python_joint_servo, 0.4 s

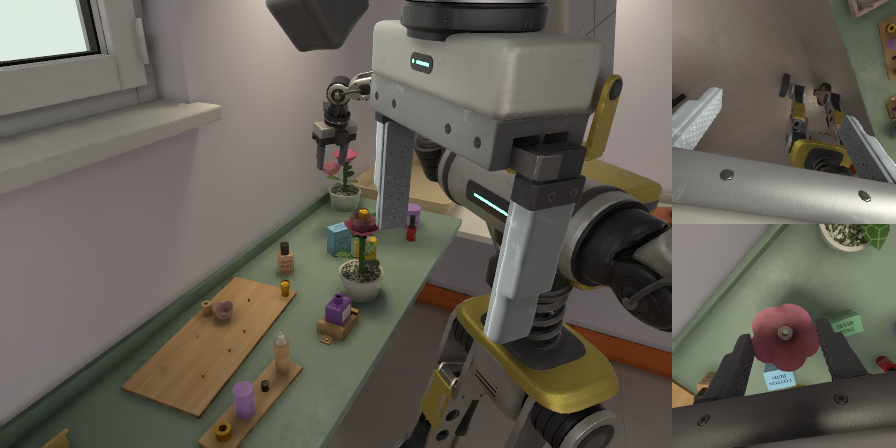R joints 62 136 -78 103 -81 70 50, 112 -653 216, 4 -20 -98, -99 -17 -1, 58. L joints -21 145 46 73 138 -111 25, 397 282 517, 0 0 -100, 0 -100 0, 110. Torso joints 465. Base. Camera 536 471 655, -32 -82 -46, -93 36 1
right.servo_j([1.080, 2.371, -1.366, 1.800, -1.415, 1.214, 0.875])
right.gripper.move(0.058)
left.servo_j([-0.359, 2.530, 0.797, 1.277, 2.407, -1.933, 0.437])
left.gripper.move(0.110)
torso.move(0.465)
base.move(0.000, 0.000, 0.000)

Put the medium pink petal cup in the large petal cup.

right.servo_j([1.107, 2.314, -1.393, 1.405, -1.357, 1.287, 0.650])
right.gripper.move(0.057)
left.servo_j([-0.359, 2.531, 0.798, 1.275, 2.407, -1.935, 0.436])
